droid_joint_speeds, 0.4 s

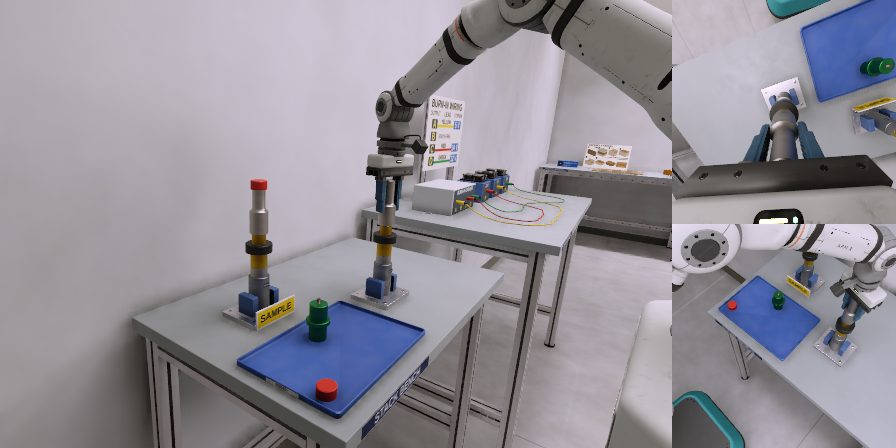R joints 22 49 72 0 60 168, 675 -246 232, -1 0 -100, 16 99 0, 38. Torso joints 555. Base. Camera 170 548 417, 62 -75 -24, -76 -65 5

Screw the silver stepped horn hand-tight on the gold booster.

[0.00, 0.00, 0.00, 0.00, 0.00, 0.01, 0.54, 0.000, 0.000, 0.000, 0.000]
